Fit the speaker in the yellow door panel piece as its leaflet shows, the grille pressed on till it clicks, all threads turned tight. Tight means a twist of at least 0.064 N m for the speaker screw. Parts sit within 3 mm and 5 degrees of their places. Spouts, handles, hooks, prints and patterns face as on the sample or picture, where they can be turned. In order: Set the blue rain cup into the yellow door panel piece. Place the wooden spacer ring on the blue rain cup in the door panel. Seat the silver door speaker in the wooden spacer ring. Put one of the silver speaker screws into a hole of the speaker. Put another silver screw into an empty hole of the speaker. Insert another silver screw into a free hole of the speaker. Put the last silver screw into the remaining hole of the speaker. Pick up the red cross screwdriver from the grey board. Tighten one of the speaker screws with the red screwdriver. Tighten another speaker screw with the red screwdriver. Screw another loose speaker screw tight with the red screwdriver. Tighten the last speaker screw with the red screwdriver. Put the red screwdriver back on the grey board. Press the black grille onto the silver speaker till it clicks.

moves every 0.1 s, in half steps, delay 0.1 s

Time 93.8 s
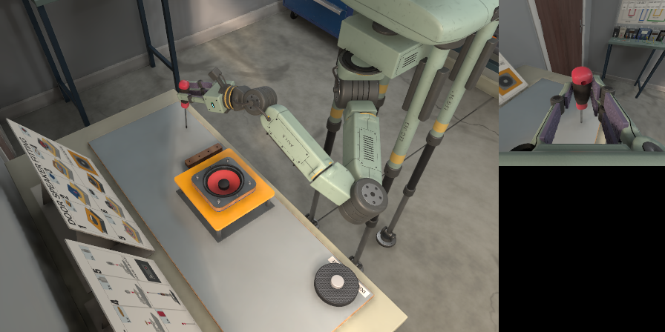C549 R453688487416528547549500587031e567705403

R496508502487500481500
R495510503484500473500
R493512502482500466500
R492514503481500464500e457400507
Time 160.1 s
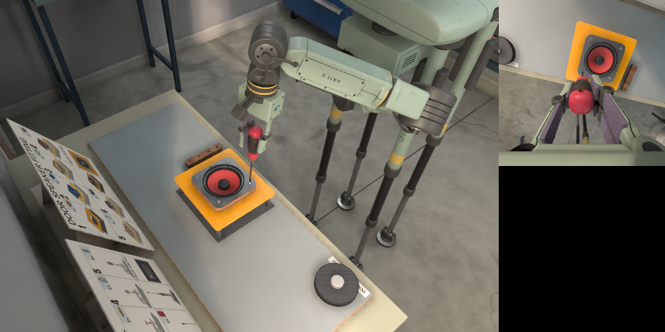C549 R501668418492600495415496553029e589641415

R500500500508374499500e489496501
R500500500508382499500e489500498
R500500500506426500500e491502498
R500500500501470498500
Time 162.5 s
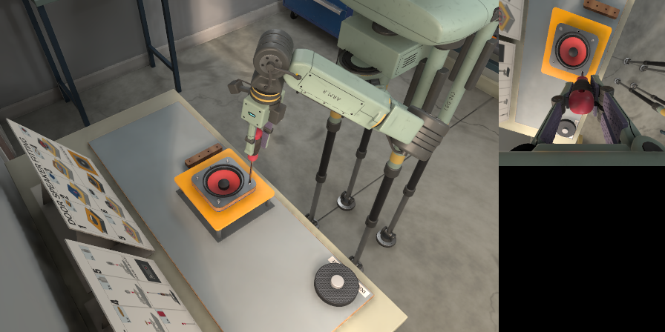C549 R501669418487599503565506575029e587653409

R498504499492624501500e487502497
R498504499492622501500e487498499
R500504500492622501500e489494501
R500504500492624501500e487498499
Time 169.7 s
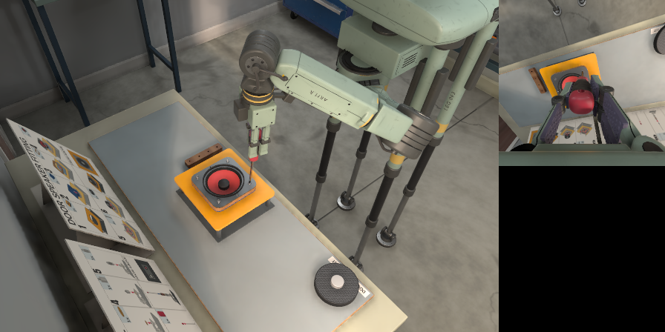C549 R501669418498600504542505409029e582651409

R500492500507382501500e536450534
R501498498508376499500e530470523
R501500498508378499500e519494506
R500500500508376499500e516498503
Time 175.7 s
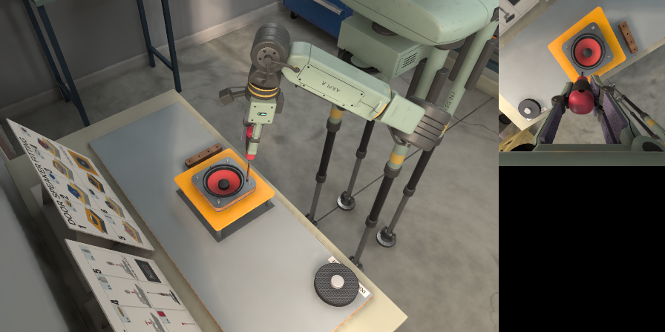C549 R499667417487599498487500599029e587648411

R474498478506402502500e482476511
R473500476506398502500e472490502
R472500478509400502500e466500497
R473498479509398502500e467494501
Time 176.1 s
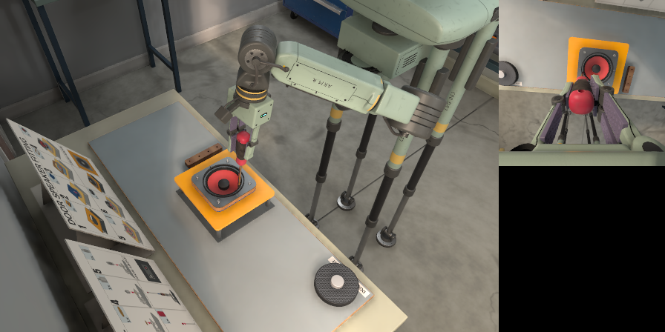C549 R493667412489599494426496567029e584642414

R474498478509398502500e464498498
R472498478509398502500e465496501
R470500477509400502500e460504497
R472500478509406502500e463496502
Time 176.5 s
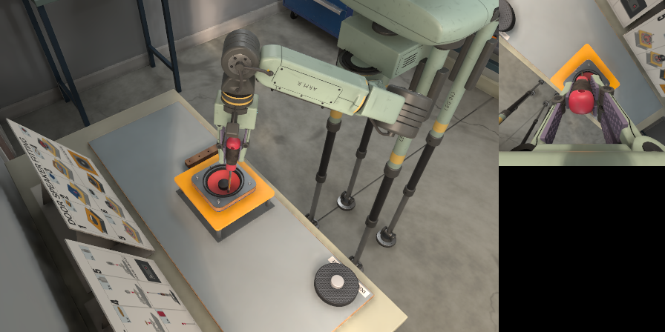C549 R487667408492599494400492500029e577642414

R476500482507416501500e472488508
R482498487504436501500e481486510
R489498491503458500500e486500501
R495500496502482501500e493508496
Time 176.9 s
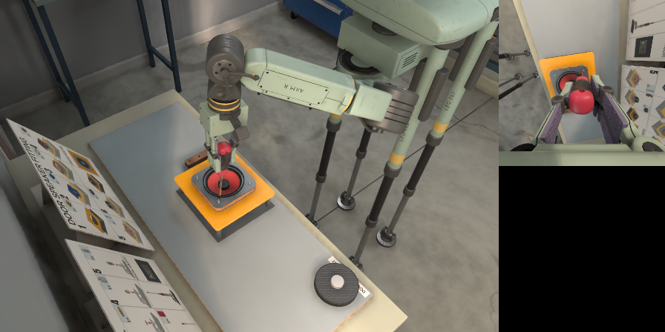C549 R483667404494600495414492449029e570640415

R498500499
hold
R500498500500500500500
R500500500
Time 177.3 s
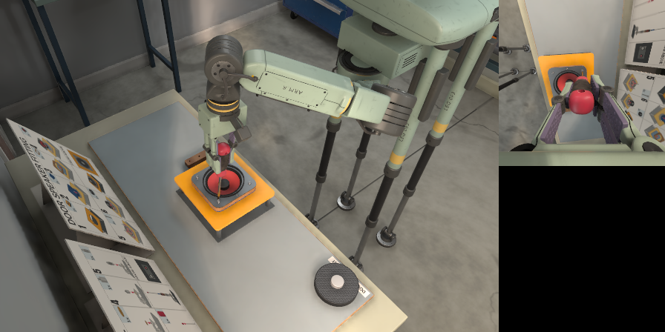C549 R482667404494600495417492445029e569641415

R500504500
R502510501
R502512501
R500512500500508500500
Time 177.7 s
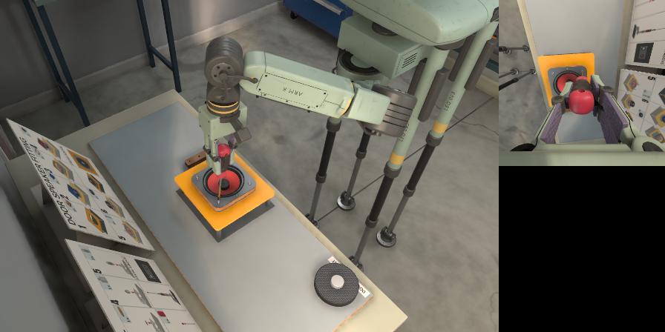C549 R482668404494600495417492445029e569641414

R500508500496546499500
R500506500491590498500
R500506500489616498500
R500506500489620498500
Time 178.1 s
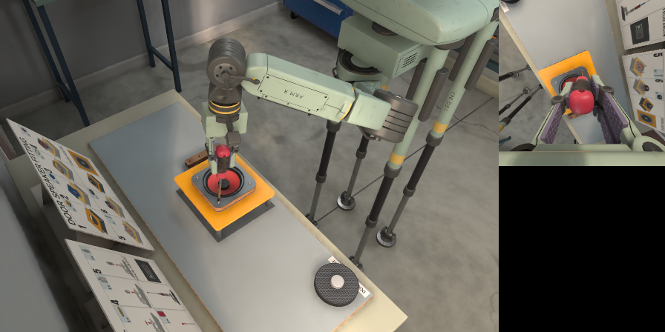C549 R482669404492599493402491483029e570644413

R500506500489622498500
R498506499489622498500
R498506499489624498500
R498506499489622498500e502518491
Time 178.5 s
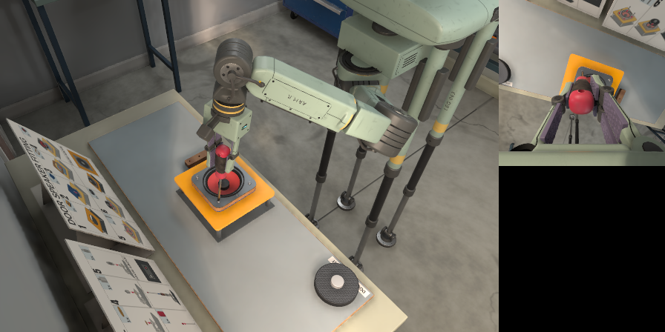C549 R482669404487599493425494565029e570650409

R500506500489622498500
R500506500489624498500e505508497
R500504500487624497500e501504498
R500504500489622498500e503498500
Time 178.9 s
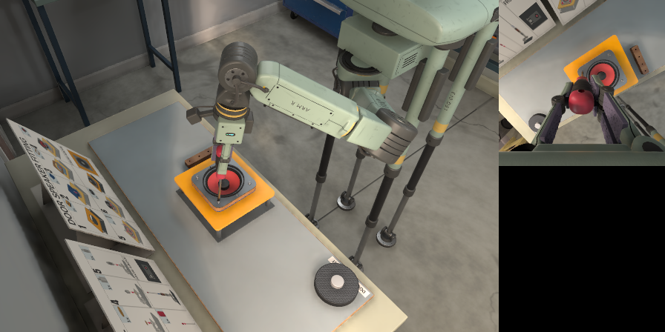C549 R482669404484599497502503600029e571654408

R498504499489624498500e497502500
R498504499489624498500e490504499
R500504500486624498500e492500501
R500504500487622499500e492498501
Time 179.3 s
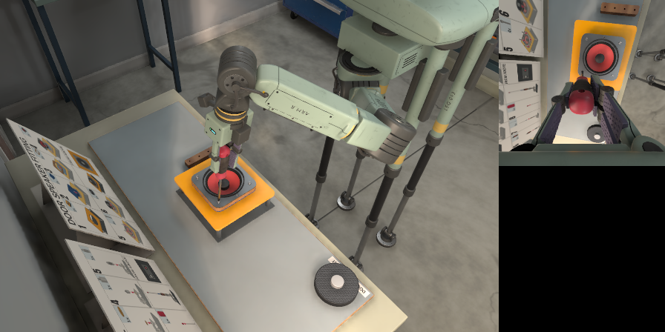C549 R482669404485599502578510561029e570654408

R500504500487620499500e492494503
R498504499487620499500
R498504499487622499500e489492504
R498502499489622498500
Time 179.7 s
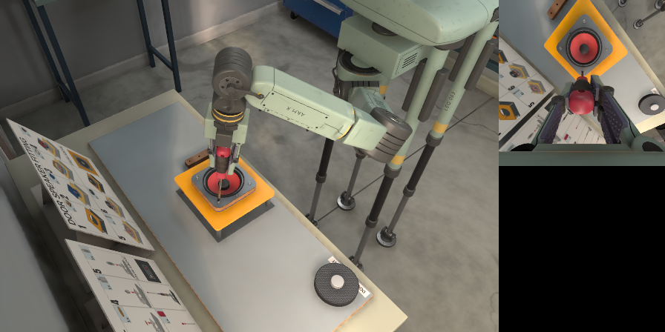C549 R483669404489599505597512480029e568653408

R497502500486626498500e492488506
R499502502487614499500e493490505
R500504500493574499500
R500502500497528500500
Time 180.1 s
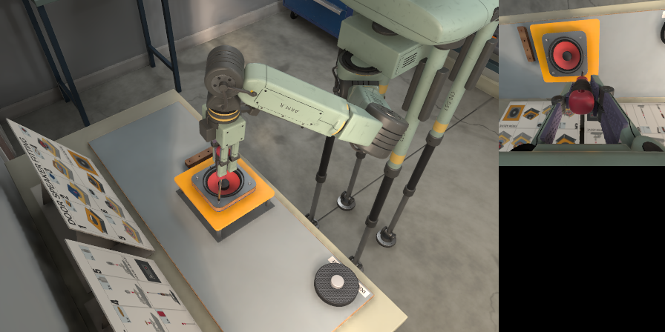C549 R483669404494600503550506413029e566651409

hold
hold
R500492500506458500500
R500484500510416501500
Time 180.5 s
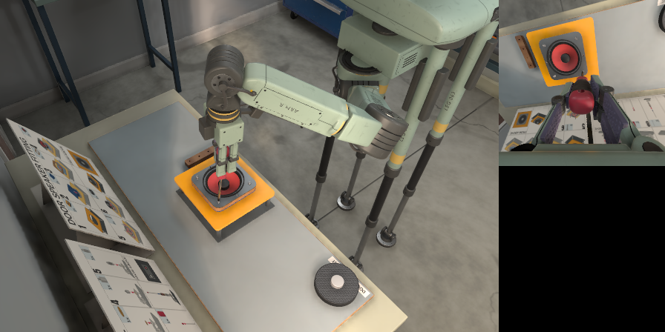C549 R483669404494600503546505412029e565651409

R500484500511390502500
R500492500511382502500
R500498500513378501500e529468515
R500500500513374501500
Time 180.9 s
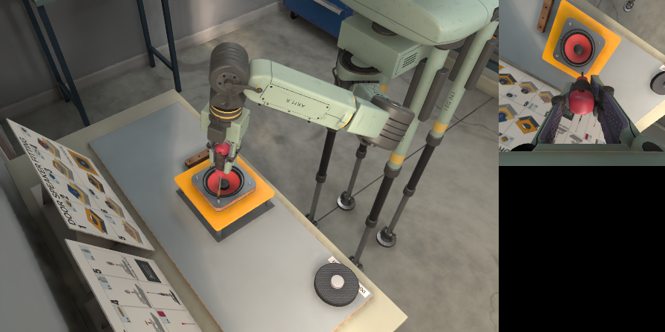C549 R482667404490599505595511471029e569647411

R502500501513374501500e525482511
R502500501513376503500e518498500
R501500498514374502500e514506496
R501500498514374502500e508504497
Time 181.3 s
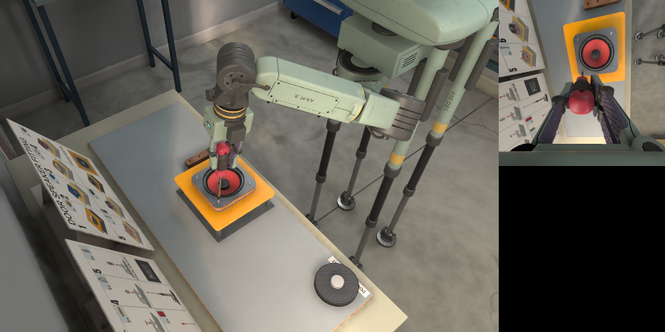C549 R482667404485599502581511558029e574643413

R500500500513378501500e504500501
R499500502513378501500e500502500
R500500500513376501500e495506496
R500500500513376501500e496500499
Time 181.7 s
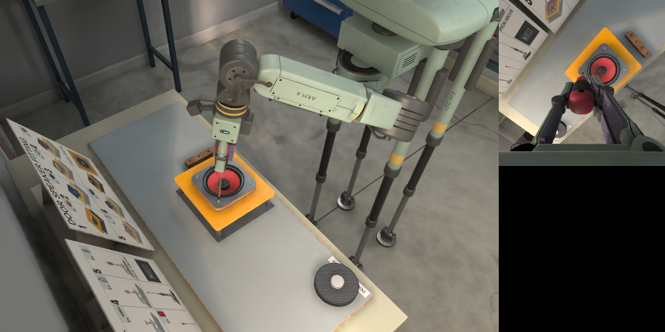C549 R482667404484599498506503600029e575643413

R500500500513376501500e492500501
R499500502513376501500e492490506
R500500500513374501500e487496502
R500498500511376502500
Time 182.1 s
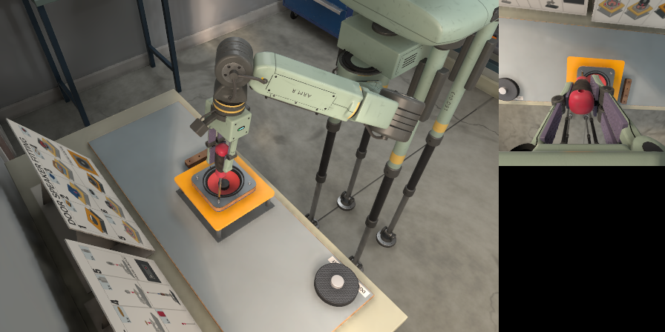C549 R482667404487599494426495568029e573643413

R500500500511374502500e487496502
R500500500513374501500e486496504
R500502500513378501500e486498504
R501500498513384501500e487498502
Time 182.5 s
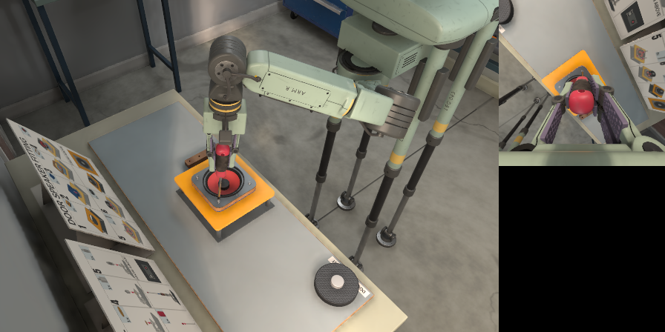C549 R482668404492600494402491484029e571642414

R500498500507426501500
R500498500503468500500
hold
hold
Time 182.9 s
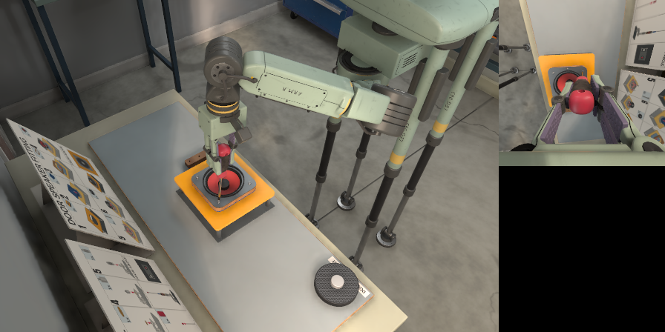C549 R482667404495600495418493443029e569641415

R499510502
R497516500499508502500
R498514499496548502500
R500506500492594501500
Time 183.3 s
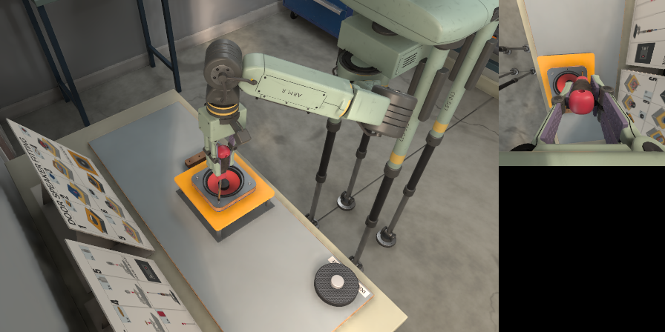C549 R482669404494600495415492447029e569642414

R500506500489618498500
R500506500489622498500
R500506500489622498500e500542479
R500506500489624498500
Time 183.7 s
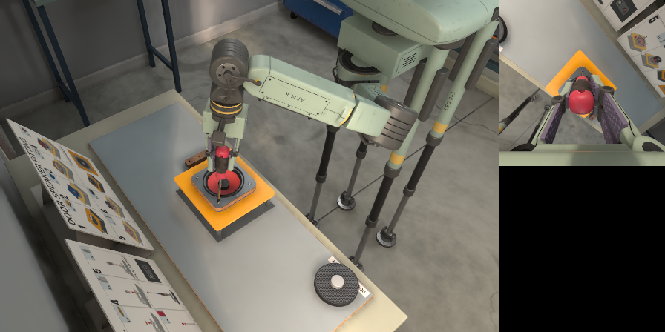C549 R482669404490599492404492526029e570647411

R498506499489626498500
R498506499489626498500e508516494
R500506500489624498500
R500506500487622499500e510504498
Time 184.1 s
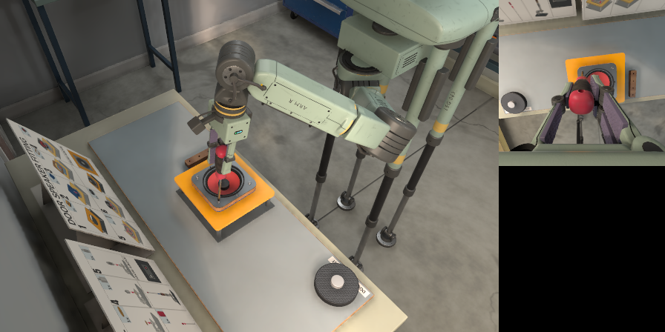C549 R482669404485599495459498591029e570653408

R498506499487624499500e503506497
R498506499489624498500e501502498
R498506499487626499500e497504497
R498506499487626499500e497498500
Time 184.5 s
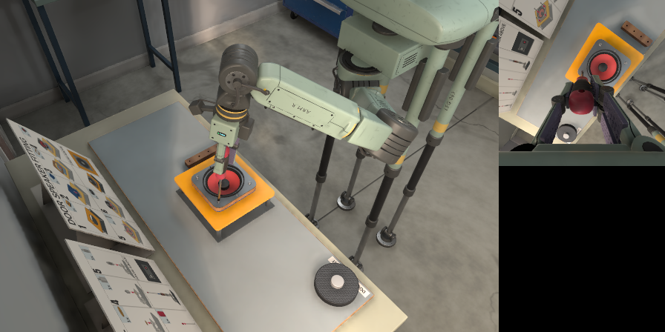C549 R483669404484599500543507590029e571654408

R498506499487626499500e492500501
R497506500486622498500e487504499
R497506500487622499500e487498502
R498506499487622499500e490496502
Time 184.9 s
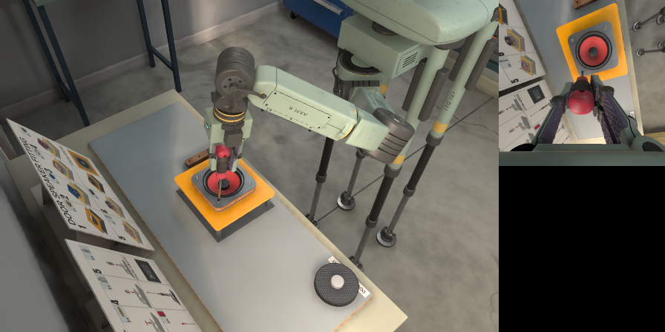C549 R482669404487599504597512523029e569654408

R498506499487624499500e492494503
R498504499487626499500
R498504499487626499500e490494505
R498504499487616499500
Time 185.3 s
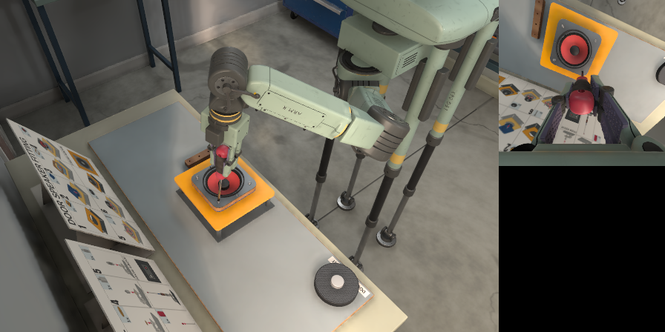C549 R483669404492600504579509439029e567653409

R500504500492576501500e497498500
hold
hold
hold
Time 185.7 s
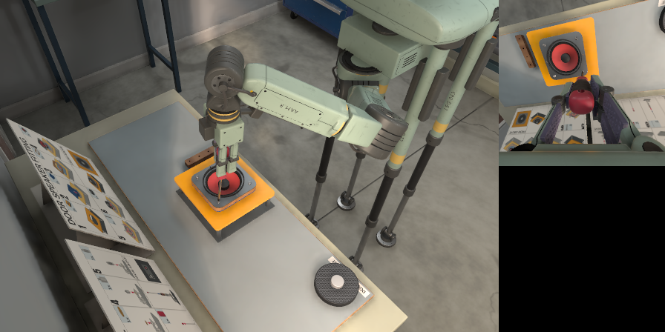C549 R483669404494600503545505411029e566652409

R498494499504460501500
R500486500510418501500
R500484500511390502500
R500492500511384502500
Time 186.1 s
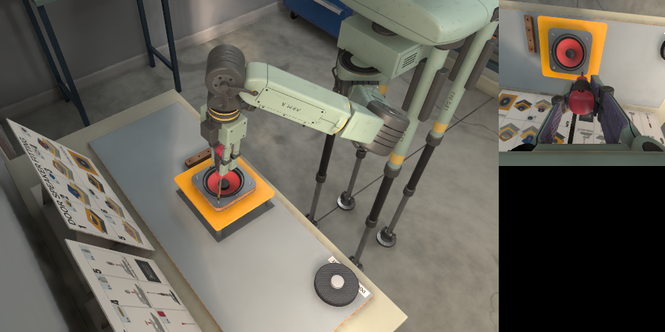C549 R482668404492600504574509434029e566650410

R500498500513376501500e529470515
R500502500514374502500
R502500501514378502500e525484508
R503498500514376502500e519490506
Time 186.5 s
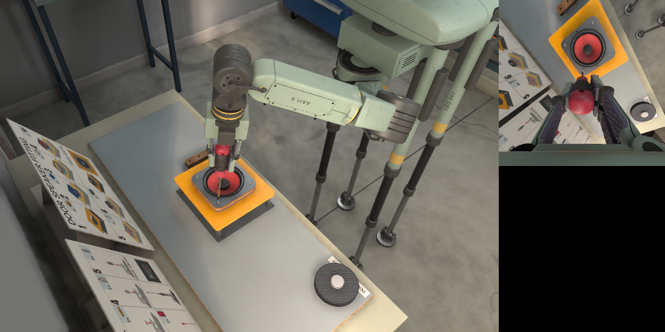C549 R482667404487599504598512517029e572644413

R500500500513376501500e511500499
R500500500513376501500e505506497
R499500502513378501500e503504497
R500500500513378501500e500504497
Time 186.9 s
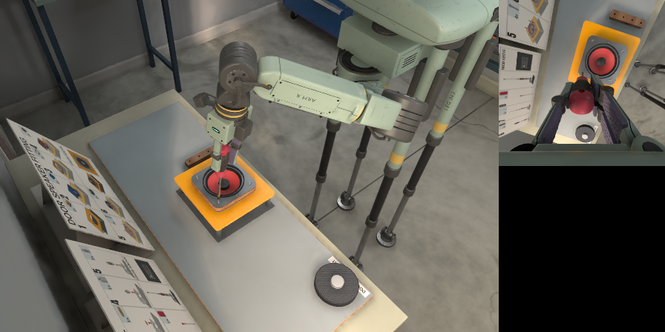C549 R483667404484599500549508587029e575644413

R500500500514374502500e498502499
R500500500514374502500e497496503
R500500500513374501500e492498501
R500498500513374501500e489492504
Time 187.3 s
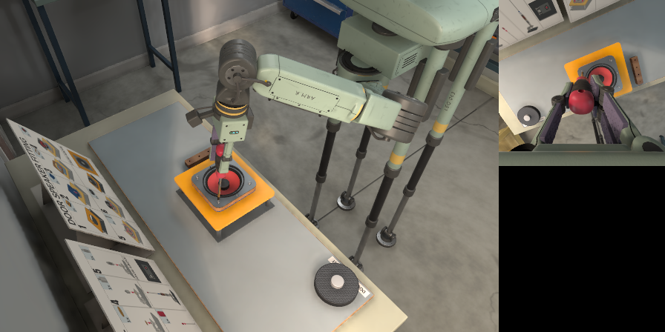C549 R482667404485599496462498593029e575644413

R500500500513376501500e487498502
R500500500513376501500e488492505
R500502500513378501500e486498501
R500500500513376501500e488494505
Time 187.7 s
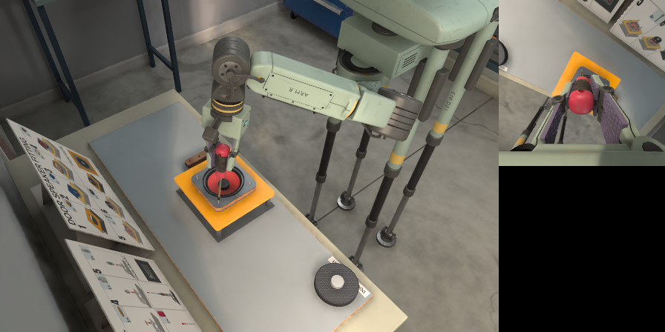C549 R482668404490599493404492528029e572643413

R500500500513376501500e488496505
R500500500511384502500e489498501
R500500500507426501500
hold
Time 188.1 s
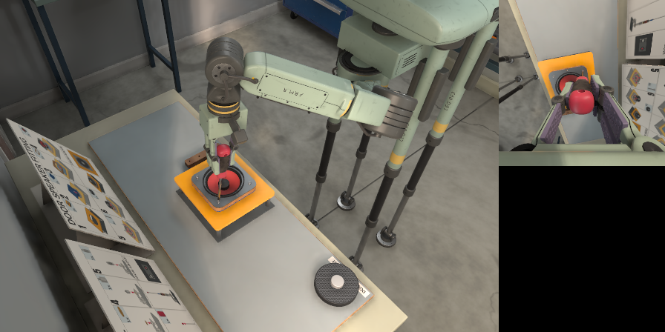C549 R482668404494600495415492448029e570642414

hold
R500498500500500500500
R500500500
R499506502
R499512502499508502500
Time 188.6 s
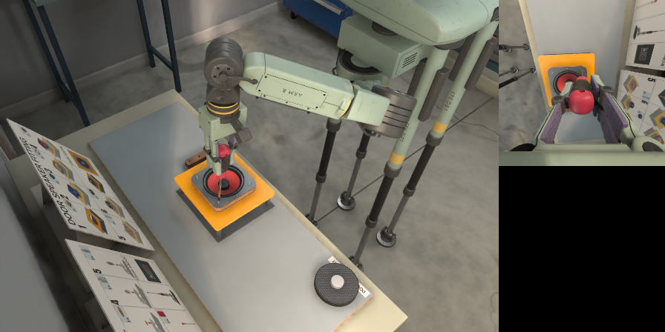C549 R482668404494600495418493443029e569642414

R500510500494548500500
R500506500492592501500
R500506500489618498500
R498504499489620498500
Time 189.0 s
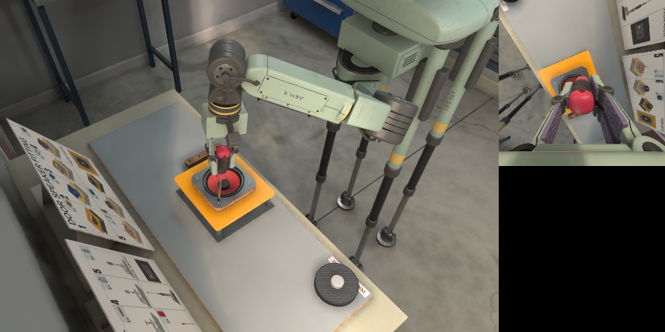C549 R482669404492599493402491482029e570645412

R500504500489624498500e499542480
R500504500487624499500
R500504500487624499500e503528487
R498504499489622498500e508512494
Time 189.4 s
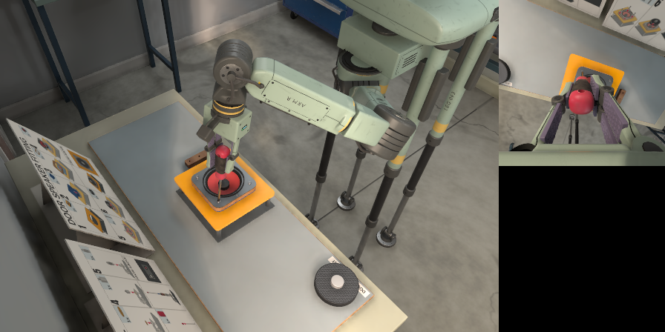C549 R482669404487599493425495566029e570652409

R498504499489622498500
R500504500487624499500e507504498
R500504500487624499500
R500504500487622499500e503500500
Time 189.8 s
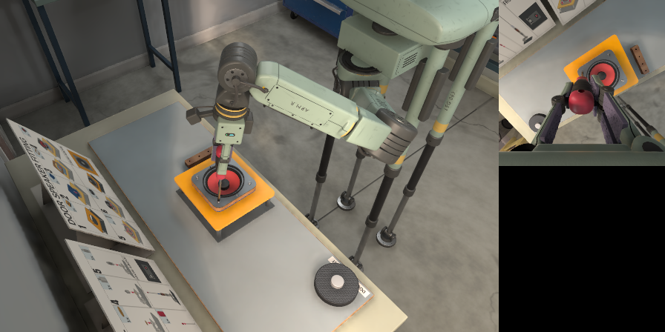C549 R483669404484599497502503600029e571654408

R498504499487622499500e498502499
R498504499487620499500e497498500
R498504499487624499500e490502499
R498504499487624499500e490496502
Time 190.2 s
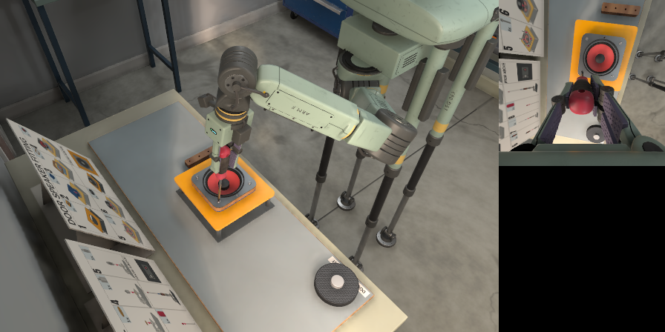C549 R483669404485599502578511562029e571654408

R498504499487622499500e490496502
R500504500487624499500e489492504
R497504500487622499500e489494504
R497504500487624499500e487498502
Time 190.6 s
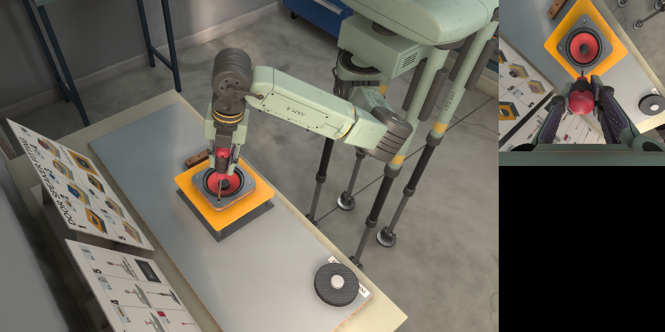C549 R483669404489599505597512478029e568653408

R497504500487622499500e490494505
R500504500489616501500
R500504500494572500500
R498504499497530500500
